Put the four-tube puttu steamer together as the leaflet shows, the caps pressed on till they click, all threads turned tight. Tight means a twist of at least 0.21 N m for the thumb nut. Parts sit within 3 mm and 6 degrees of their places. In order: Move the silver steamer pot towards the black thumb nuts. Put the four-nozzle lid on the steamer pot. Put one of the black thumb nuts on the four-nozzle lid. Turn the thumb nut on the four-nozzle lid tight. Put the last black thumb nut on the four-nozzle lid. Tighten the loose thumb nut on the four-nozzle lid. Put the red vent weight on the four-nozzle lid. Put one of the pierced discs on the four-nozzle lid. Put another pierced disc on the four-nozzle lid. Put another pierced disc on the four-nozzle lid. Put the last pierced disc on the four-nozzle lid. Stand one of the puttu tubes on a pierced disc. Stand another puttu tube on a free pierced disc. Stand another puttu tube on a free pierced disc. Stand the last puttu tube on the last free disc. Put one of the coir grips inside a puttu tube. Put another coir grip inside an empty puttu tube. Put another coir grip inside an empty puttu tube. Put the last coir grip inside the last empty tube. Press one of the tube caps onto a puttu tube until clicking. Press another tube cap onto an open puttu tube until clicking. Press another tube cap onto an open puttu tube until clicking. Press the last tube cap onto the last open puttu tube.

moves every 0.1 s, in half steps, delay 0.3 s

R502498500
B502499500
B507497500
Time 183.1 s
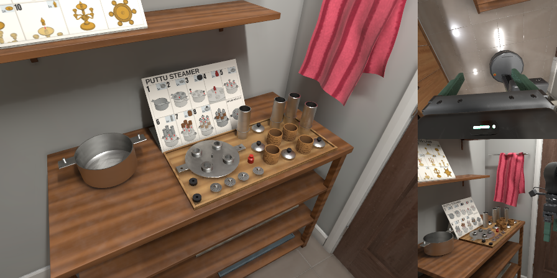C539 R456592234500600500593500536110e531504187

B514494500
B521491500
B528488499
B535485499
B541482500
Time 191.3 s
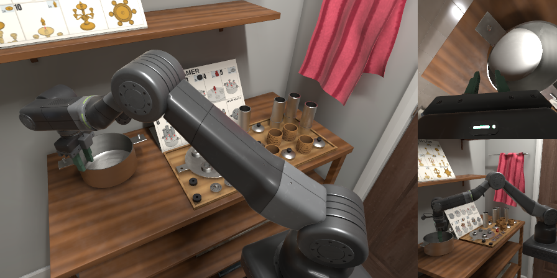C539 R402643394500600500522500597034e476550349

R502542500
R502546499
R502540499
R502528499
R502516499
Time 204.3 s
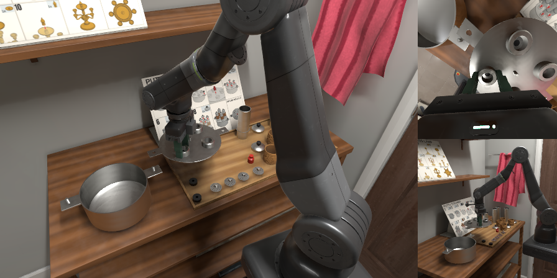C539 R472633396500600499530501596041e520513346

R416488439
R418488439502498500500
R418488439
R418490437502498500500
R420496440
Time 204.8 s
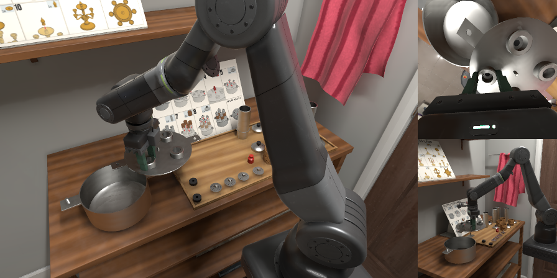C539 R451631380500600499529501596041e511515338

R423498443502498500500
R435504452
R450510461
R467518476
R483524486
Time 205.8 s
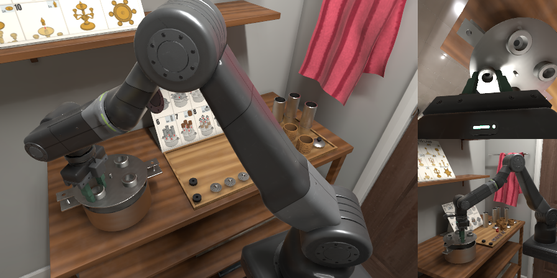C539 R423639360500600499527501596041e493526331

hold
hold
hold
hold
R502494500504500499500
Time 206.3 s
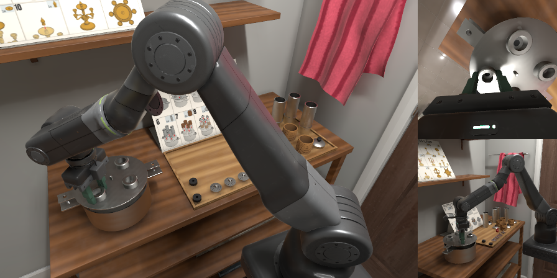C539 R424639360500600500527501596041e493526331

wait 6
R504496501
R504500501502498500500
R504502501
R504502501
R504504501
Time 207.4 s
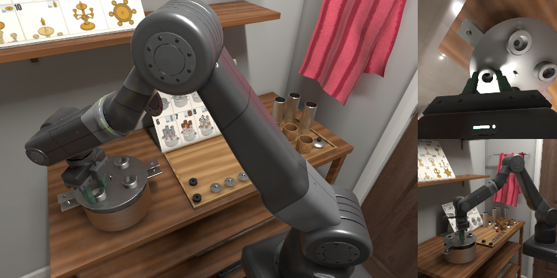C539 R424640361500600500526500596041e493526331

R502504500
R502504500
R504506499
R504506499
R502504499
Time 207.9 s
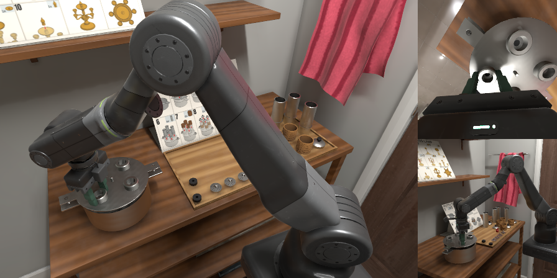C539 R424642361499600500526500596041e492527331

R502504499
R502504499502500500500
R502504499
R504504499
R504502499
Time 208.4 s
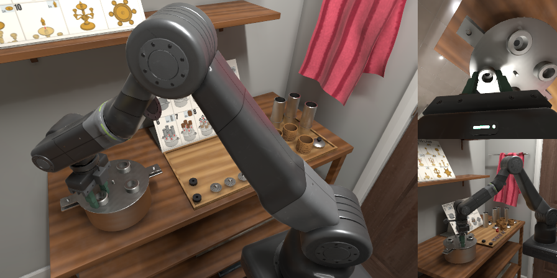C539 R424645361499600500527500596041e490528331

hold
R502498499
hold
hold
R502494499502500499500
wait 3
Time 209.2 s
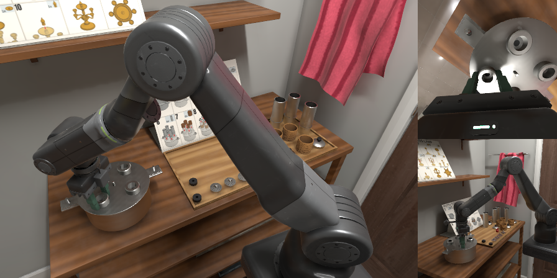C539 R424646361500600500527500596041e490528331

R502498499500500500511
hold
hold
hold
hold
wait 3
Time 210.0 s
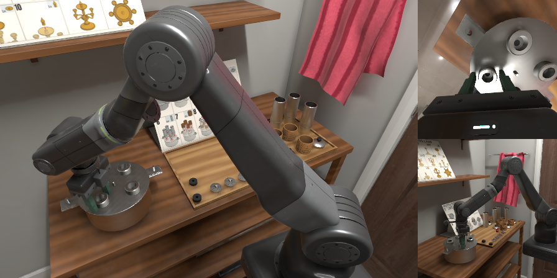C539 R424646360500600500527500596052e490529331

R504488501
R505476503
R515460508500500502500
R527450515500500502491
R549456528
R569470539
R581486546
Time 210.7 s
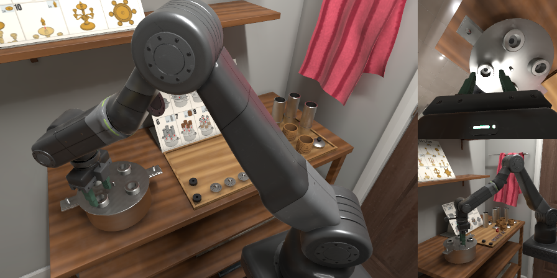C539 R427638362499600500527500596052e495524332

R587498550
R588506552500500498500
R588508552
R588510552
R589512550
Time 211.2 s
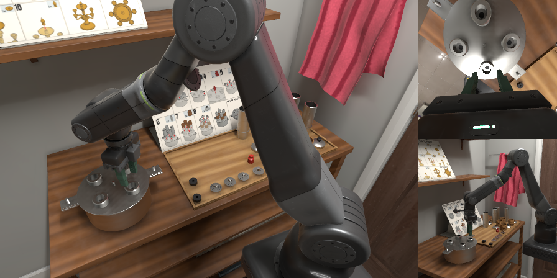C539 R450636377499600500527500596043e508516337

R587516550
R583522549
R580532546
R572542542
R560554533
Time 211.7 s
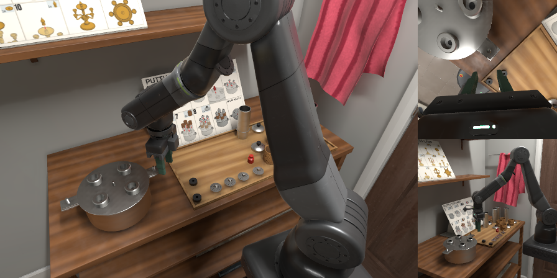C539 R474641391499600500527500596043e517514344

R545562525
R527566515
R515564506
R508548502500500500500
R502530500
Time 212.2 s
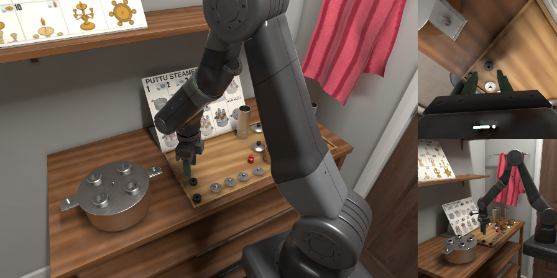C539 R486657398499600500527500596043e513519355

R500512498
hold
R502498499
hold
hold
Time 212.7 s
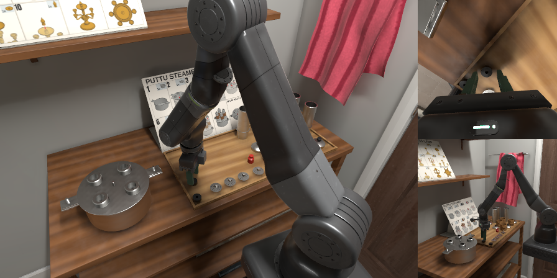C539 R486663398500600500527501596043e509524359

hold
hold
hold
hold
hold
R500498498
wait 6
R500510498
R501522496
R501524496
R502518499
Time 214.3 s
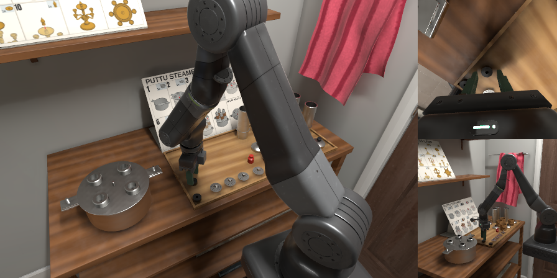C539 R486664398499600500527500596043e508524360

R502510499
hold
R502498499
R502498499500500500472
hold
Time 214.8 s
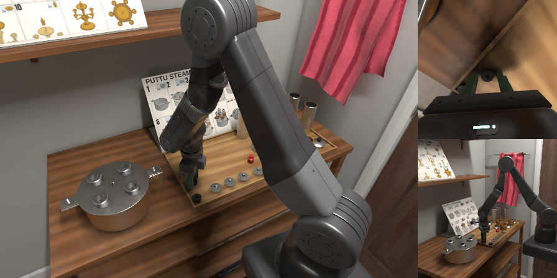C539 R486669398500600500527501596043e506527362

hold
hold
hold
hold
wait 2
R502484500
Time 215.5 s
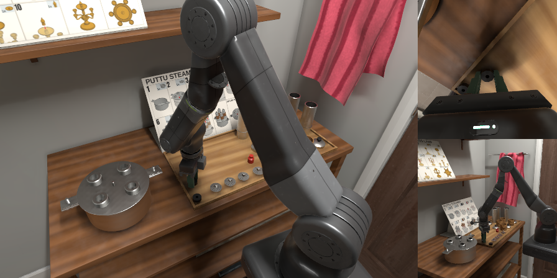C539 R486669398500600500527501596029e506527362

R500468498
R493444494
R484426490
R467418484500494500500
R450422476500490500500
R435430470500482500500
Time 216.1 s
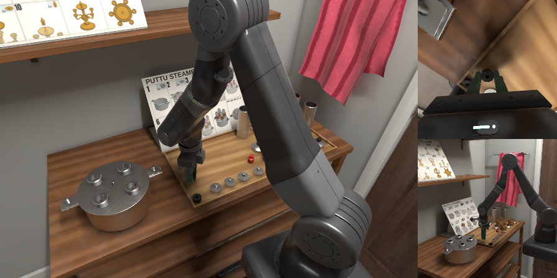C539 R483655396499600500526500597029e512520355

R426440466500474500500
R419452462500470500500
R415460461500470500500
R413466461498470500500
R411472460498468501500
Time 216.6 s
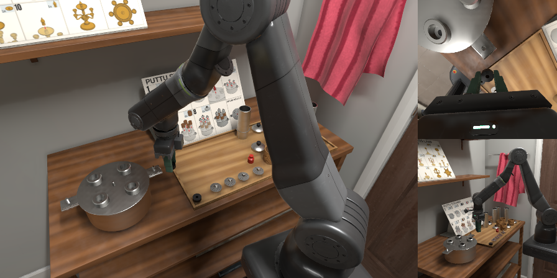C539 R465639388500600500507500600029e513515344

R409474460500468502500
R409474458500468502500
R409476458500468500500
R411476460500468500500
R409478460500468502500
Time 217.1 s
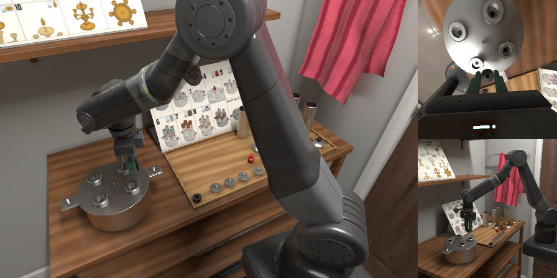C539 R437631376500600500474500597029e504519338

R409482458500470502500
R413490459500474502500
R419498462500478502500
R431508469500484502500
R446518475500492500500
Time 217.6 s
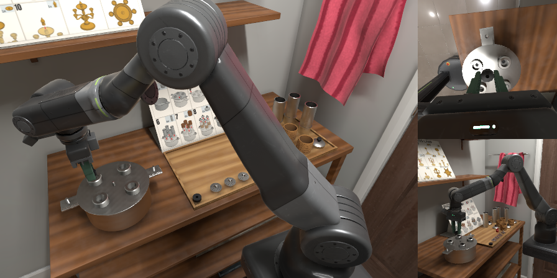C539 R414627366500600500450500587029e491528333

R465530483
R480540489500498502500
R493536496
R500528500
hold
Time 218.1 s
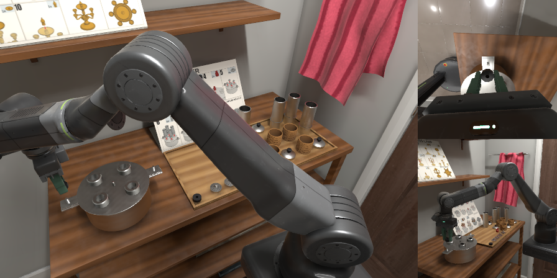C539 R401634360500600500443501582029e480538331

R502502499
hold
hold
hold
hold
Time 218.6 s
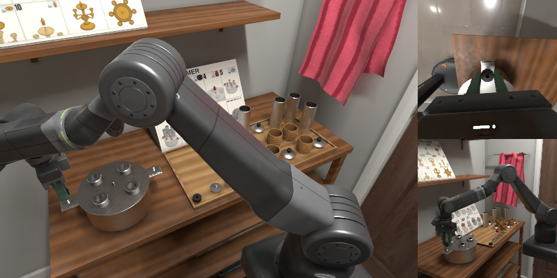C539 R400638360500600500443500582029e479539331

hold
R504500501
R504506501
R501508502
R502508500
R502508500
R502510499
R502510500
R502508500
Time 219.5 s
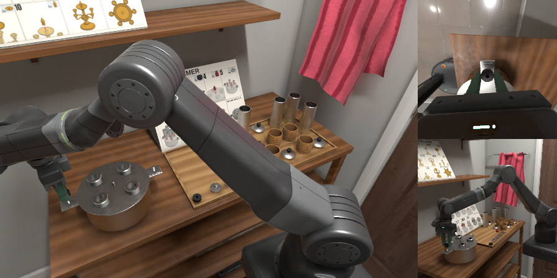C539 R400640360500600499443500582029e478540331

R502508499
R502508499
R502510499
hold
hold
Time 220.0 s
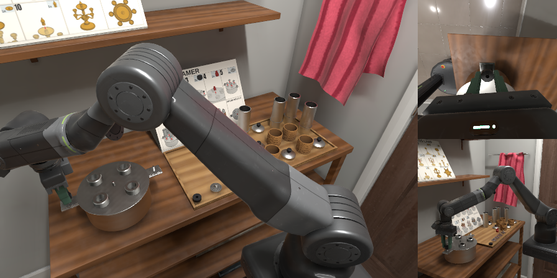C539 R400643360500600499443500582029e477541332

R504502501500544500500
R504502501500590500500
R504502501500604498500
R504502499500604498500
R504502499500606500500
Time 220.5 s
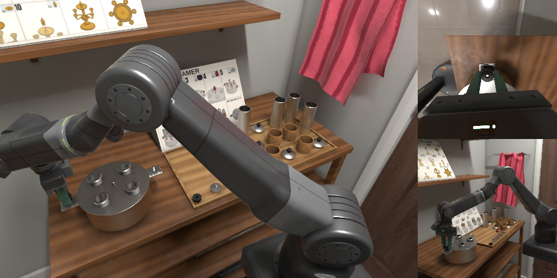C539 R400644360499600500463500593029e477541332

R504502499500606500500
R504502499500606500500
R504502499500606500500
R504502499498606500500
R504502499498604500500
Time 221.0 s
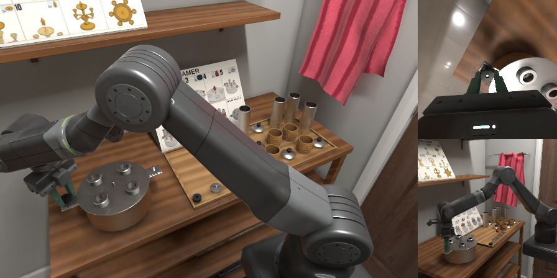C539 R400644360500600500566500575029e477542331

R504502499500604500500
R504502499500606500500
R502502499500606500500
R502502499500606500500
R502502499500606500500
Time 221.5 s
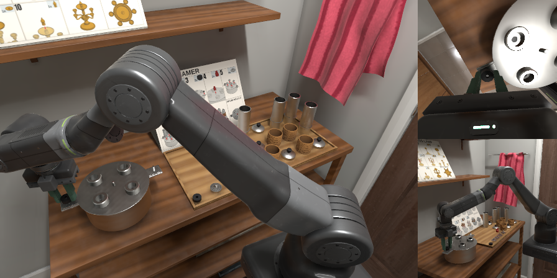C539 R400644361500600500599500486029e477542331

R502502499500606500500
R502502499500604500500
R502502499500598500510
R502502500500562500500
hold
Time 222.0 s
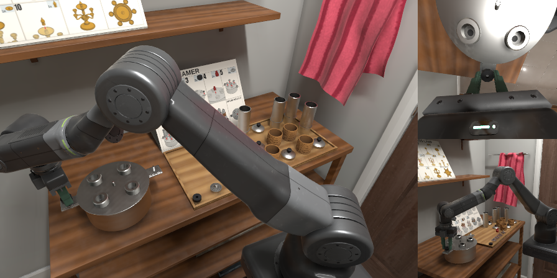C539 R400644360500600500550500414029e477542331

R502500499500504502500
hold
hold
R502498500
hold
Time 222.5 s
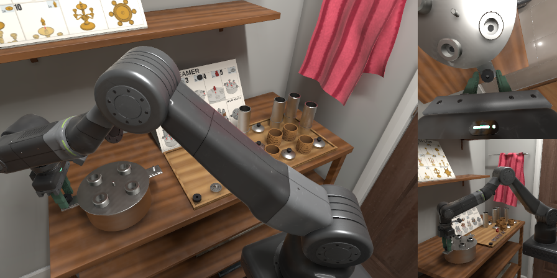C539 R400644360500600500515500401039e477542331

hold
R502498499500456500500
R502498499500410500500
R502498499500396500500
R502498500500394500500
R502498500502394500500
R502500499502396500500
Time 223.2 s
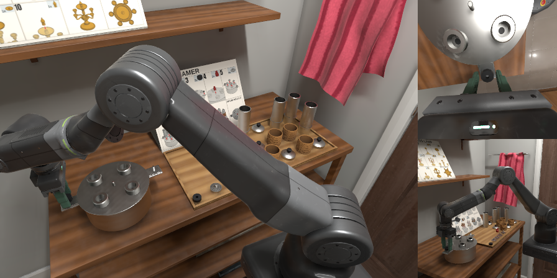C539 R400644360500600500564500423039e477542332

R502498499500394500500
R502498499500394500500
R504498501500396500500
R502498499500396500500
R502498499500394500500
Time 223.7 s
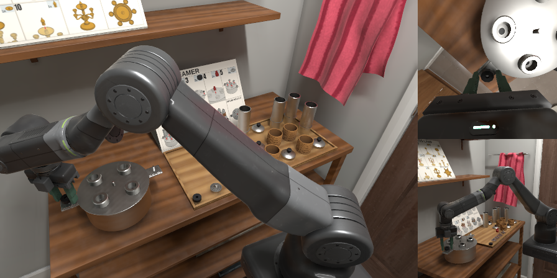C539 R400644361500600500600500503039e477542331

R502498499500394500500
R502498500500394500500
R502498500500394500500
R502498499500396500500
R502498499500396500500
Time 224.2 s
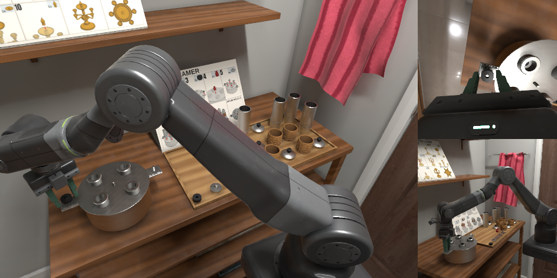C539 R400644360500600500551500586039e477542332

R502498499500394500500
R502498500502394500500
R502498500502394500500
R504498499500396500500
R502498499500396500500
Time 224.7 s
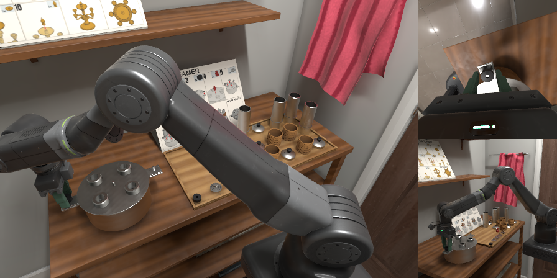C539 R400644361500600500445500584039e477542331

R502498499500394500500
R502498499500394500500
R502498500500396500500
R502498500500396502500
R502498499500394502500
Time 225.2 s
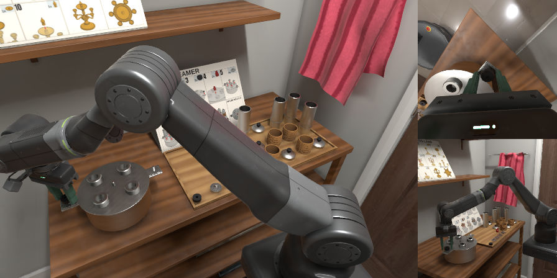C539 R400644360500600500400500498039e477542331

R502498499500394500500
R502498499500402500500
R502498500500440500500
R504498501500480500500
hold
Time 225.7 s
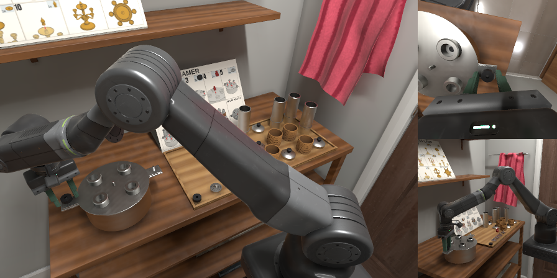C539 R400644360500600500446500416039e477542331

R502498499500500500476
hold
hold
hold
R502498500500508502500
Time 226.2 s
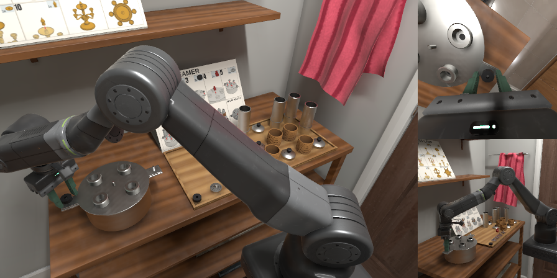C539 R400644360500600500455500411039e477542332

R502498500500546502500
R502498500500584500500
R502498500500602500500
R502498500500606500500
R502498500500606500500
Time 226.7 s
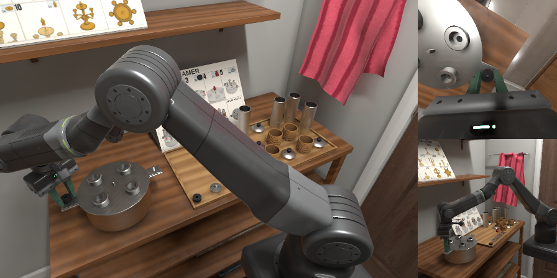C539 R400644360500600500428500431029e477542332

R502498500500604500500
R502498500500604500500
R504498501500606500500
R504498501500606500500
R504498501500606500500
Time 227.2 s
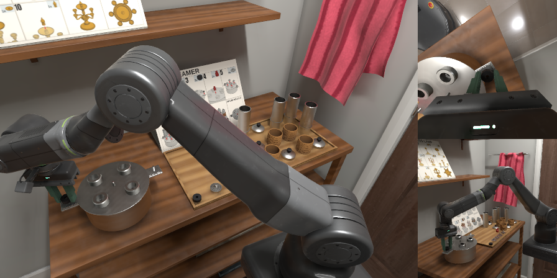C539 R400644360500600500401500514029e477542331

R504498499500606500500
R504498499500604500500
R504498499500604500500
R504498499500606500500
R504498499500606500500
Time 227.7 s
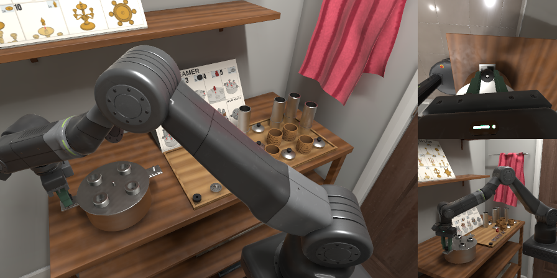C539 R400644360500600500469500595029e477542331

R504498499500606500500
R504498499500606500500
R504498499500604500500
R504498499500604500500
R504498499500606500500
